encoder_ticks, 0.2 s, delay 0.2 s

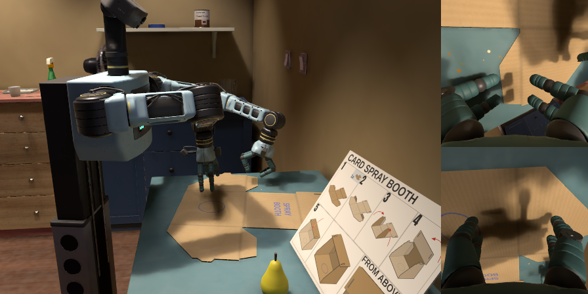R joints 94 -19 -110 88 87 -68 21, 301 171 48, 11 4 -99, 5 100 5, 112, tips 19 -66 131, 19 66 131, -19 66 131, -19 -66 131. L joints 75 48 -90 81 96 -92 29, 459 267 40, -33 -7 -94, -94 8 33, 41, tips 19 28 113, 19 -29 113, -19 -29 113, -19 28 113. Torso joints 781. Base. Camera 446 -1116 552, -8 96 -28, 100 8 -1
3115,1835,794,3048,3043,1274,2288,112,19,-66,131,19,66,131,-19,66,131,-19,-66,131,2905,2595,1025,2969,3136,1004,2376,41,19,28,113,19,-29,113,-19,-29,113,-19,28,113,781,0,0,2048

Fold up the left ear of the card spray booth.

3043,1809,814,2950,3079,1224,2183,112,19,-66,131,19,66,131,-19,66,131,-19,-66,131,2923,2491,972,2828,3165,924,2373,41,19,28,113,19,-28,113,-19,-28,113,-19,28,113,781,0,0,2048
